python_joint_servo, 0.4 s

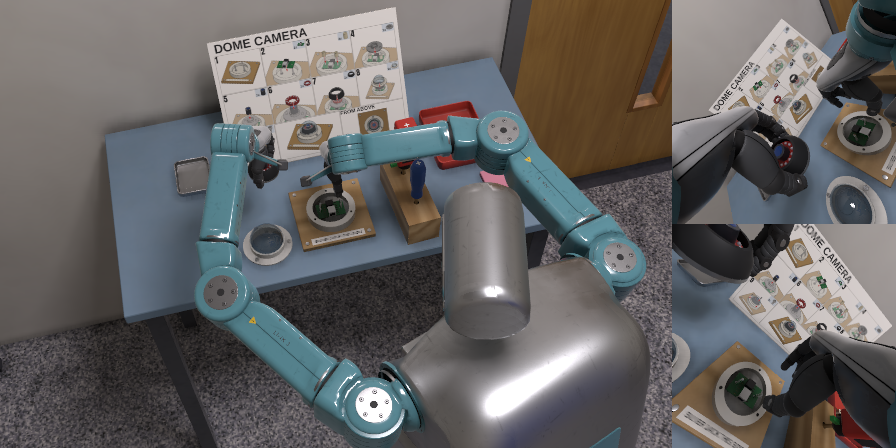R joints 110 5 -96 72 64 -87 87, 627 -17 114, -2 -2 -100, 94 -33 -1, 30, tips 15 16 124, 15 78 125, 6 44 74. L joints 107 23 -75 62 86 -70 0, 678 117 193, 0 0 -100, -78 62 0, 55, tips 15 -11 124, 24 -82 125, 6 -81 125. Torso joints 225. Base. Camera -343 524 1487, 51 -28 -81, -53 -85 -4
right.servo_j([1.924, 0.085, -1.668, 1.258, 1.108, -1.524, 1.520])
right.gripper.move(0.030)
right.move_thumb(0.015, 0.016, 0.124)
right.move_index(0.015, 0.078, 0.125)
right.move_middle(0.006, 0.044, 0.074)
left.servo_j([1.862, 0.410, -1.305, 1.074, 1.500, -1.227, -0.008])
left.gripper.move(0.055)
left.move_thumb(0.015, -0.011, 0.124)
left.move_index(0.024, -0.082, 0.125)
left.move_middle(0.006, -0.081, 0.125)
torso.move(0.225)
base.move(0.000, 0.000, 0.000)

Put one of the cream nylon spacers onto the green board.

right.servo_j([2.049, 0.236, -1.570, 1.331, 1.184, -1.643, 1.418])
right.move_middle(0.007, 0.043, 0.073)
left.gripper.move(0.041)
left.move_thumb(0.016, -0.026, 0.122)
left.move_index(0.023, -0.076, 0.125)
left.move_middle(0.006, -0.072, 0.123)
